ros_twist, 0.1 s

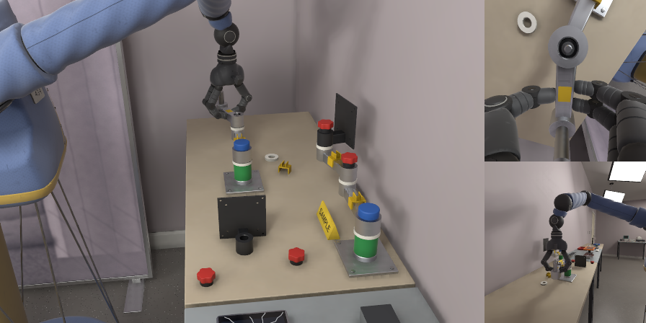R 676 163 131, -3 3 -100, -96 -26 2, 20, tips 0 -23 158, 15 20 160, -15 20 160. Base. Camera 447 -1354 712, 16 88 -44, 98 -19 -3

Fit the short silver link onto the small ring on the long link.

twist: {linear: {x: -0.001, y: -0.004, z: -0.017}, angular: {x: 0.00, y: 0.00, z: 0.00}}
gripper: {position: 0.005}
thumb: {thumb_x: 0.000, thumb_y: 0.000, thumb_z: 0.000}
index: {index_x: 0.000, index_y: 0.000, index_z: 0.000}
middle: {middle_x: 0.000, middle_y: 0.000, middle_z: 0.000}
cmd_vel: {linear: {x: 0.000, y: 0.000}, angular: {z: 0.00}}
